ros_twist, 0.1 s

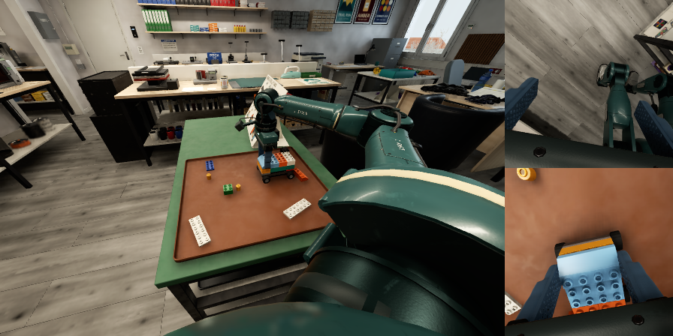R 435 -451 943, 0 0 -100, 87 -49 0, 62. L 271 331 1023, 1 0 -100, 1 -100 0, 110. Base. Head -44 37. Camera 92 -60 1297, 57 -55 -60, -69 -72 0

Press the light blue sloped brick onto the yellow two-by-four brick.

right_twist: {linear: {x: -0.002, y: -0.001, z: -0.053}, angular: {x: 0.00, y: 0.05, z: -0.01}}
right_gripper: {position: 0.052}
left_twist: {linear: {x: 0.000, y: 0.000, z: 0.000}, angular: {x: 0.00, y: 0.00, z: 0.00}}
left_gripper: {position: 0.110}
cmd_vel: {linear: {x: 0.000, y: 0.000}, angular: {z: 0.00}}
head: {pan: 0.00, tilt: 0.00}
